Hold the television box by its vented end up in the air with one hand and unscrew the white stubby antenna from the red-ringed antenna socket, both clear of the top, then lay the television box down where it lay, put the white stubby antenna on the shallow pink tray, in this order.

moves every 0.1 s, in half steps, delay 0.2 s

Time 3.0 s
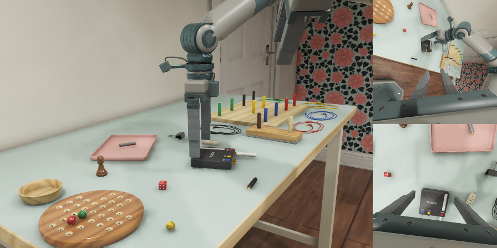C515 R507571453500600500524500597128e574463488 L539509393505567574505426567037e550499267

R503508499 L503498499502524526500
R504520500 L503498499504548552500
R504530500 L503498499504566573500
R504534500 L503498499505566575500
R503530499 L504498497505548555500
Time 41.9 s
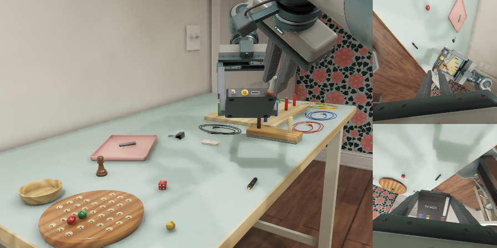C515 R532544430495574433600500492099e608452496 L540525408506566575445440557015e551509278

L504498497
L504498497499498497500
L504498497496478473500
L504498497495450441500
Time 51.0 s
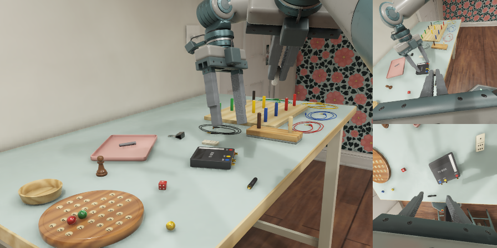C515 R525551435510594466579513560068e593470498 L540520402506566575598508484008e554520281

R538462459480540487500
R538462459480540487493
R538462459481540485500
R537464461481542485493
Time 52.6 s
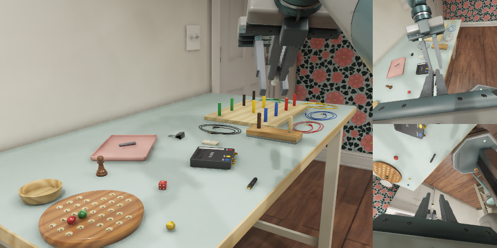C515 R541529411494575434600500491030e613445494 L540520402506566575598508484008e554520281

R501490489
R500480479502500501496e489502499
R499472472e487504500
R498468470e485502499
R499470472e484500496
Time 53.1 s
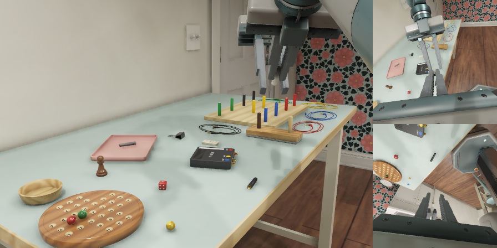C515 R541528409494575435600501491026e612445494 L540520402506566575598508484008e554520281

R499476477500500500500
hold
hold
R502496496
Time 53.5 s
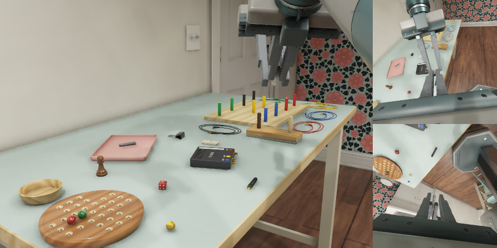C515 R540524405494576435600501491026e611444494 L540520402506566575598508484008e554520281

R502496496500500500474
hold
hold
hold
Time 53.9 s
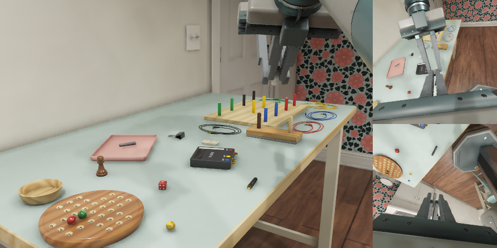C515 R540523404494576435600500491011e611444493 L540520402506566575598508484008e554520281

hold
hold
L503498499499500502522
hold
hold
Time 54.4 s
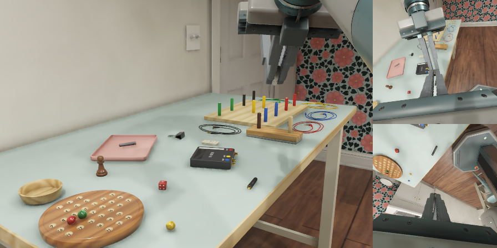C515 R540523404494576435600500491009e611444493 L540520402506566575598508484009e554520281

hold
R505506507
R506520523
R498534542502494501500
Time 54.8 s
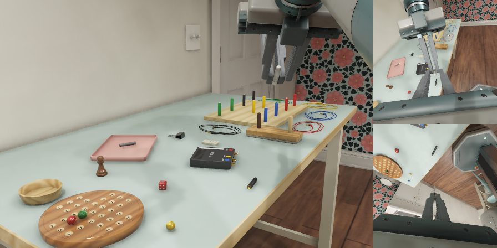C515 R540523404494576435600500491009e611444493 L540520402506566575598509484030e554520281

R486546560505486503500
R467548566510476507500
R452542560513466509500
R441534550517460511500
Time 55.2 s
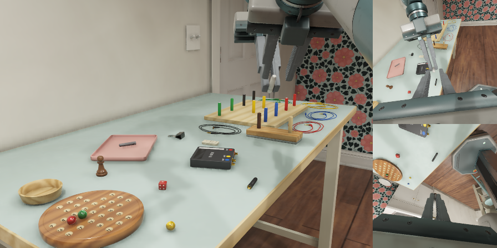C515 R538530413497577436600502498009e610449496 L540520402506566575598509484030e554520281

R435526545518458512500
R437522541516460513500
R441520539516462513500
R447518535514464512500
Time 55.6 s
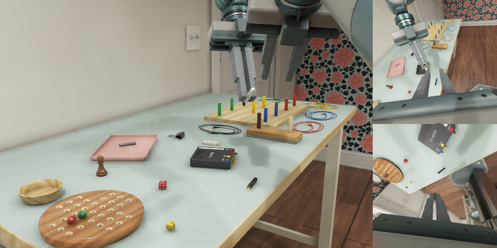C515 R527535421506582444597508522009e598462497 L539520402506566575598509484030e554520281

R458516532511470508500
R465512527510478507500
R472512523508484506500
R475510521509484505500
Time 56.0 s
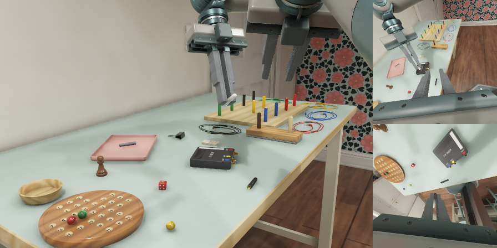C515 R519538426511586450591511539009e589478498 L540520402506566575598509484030e554520281

R477508517509482505500
R465510522511476508500
R449516532513468509500e431546459
R436520538517460511500e423528454 L503498499
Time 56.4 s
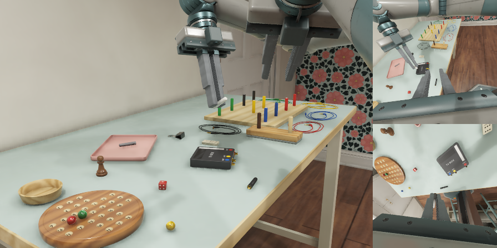C515 R514540431514589456586512550009e580505493 L540520402506566575598509484030e554520281

R432522543517456511500e424510455
R431520544517456514500e431496459
R430520546517456514500e437486461
R430520546519456515500e443484463
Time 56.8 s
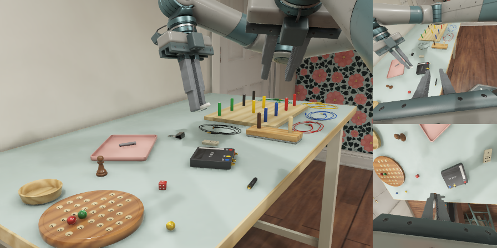C515 R503544438518593467571511569009e568508486 L539520402506566575598509484030e553520282

R428520545518456517500e448480465 L504498497
R427522547518456517500e452476467
R427522547517456516500e452472467
R426520549517456514500e454478464
